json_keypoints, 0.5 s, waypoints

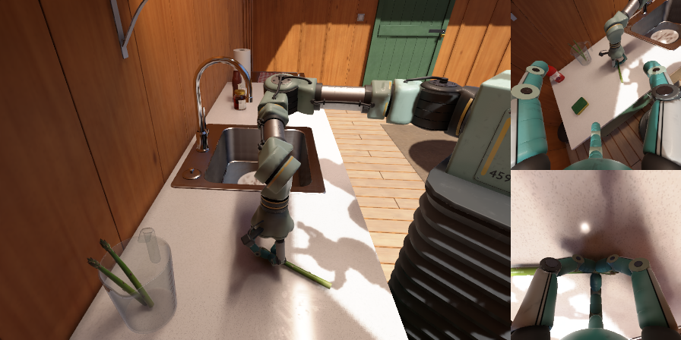R 458 -332 7, 7 2 -100, -30 -95 -4, 7, tips 0 -8 133, 6 3 133, -16 9 133. L 403 34 363, 36 -80 -47, -88 -46 11, 142, tips 0 82 147, 71 -41 147, -71 -41 147. Camera 790 3 540, -55 -65 -52, -76 65 0
{"right": {"points": [449.7, -334.1, 126.5, 461.8, -319.4, 7.3, 453.9, -344.8, 6.3], "thumb": [0.0, -8.3, 132.9], "index": [6.4, 3.4, 133.4], "middle": [-15.9, 9.2, 133.0]}, "left": {"points": [360.3, 130.3, 419.4, 332.0, -3.4, 371.7, 474.8, 71.0, 353.7], "thumb": [0.0, 82.0, 146.6], "index": [71.1, -41.0, 146.5], "middle": [-71.1, -41.0, 146.5]}}

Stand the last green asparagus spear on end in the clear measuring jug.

{"right": {"points": [450.0, -333.9, 174.3, 461.2, -322.3, 55.0, 455.2, -341.3, 54.3], "thumb": [0.0, -5.7, 131.0], "index": [-0.1, 0.5, 129.2], "middle": [-10.4, 6.0, 129.8]}, "left": {"points": [360.2, 130.2, 419.5, 331.9, -3.6, 371.8, 474.8, 70.9, 353.8]}}
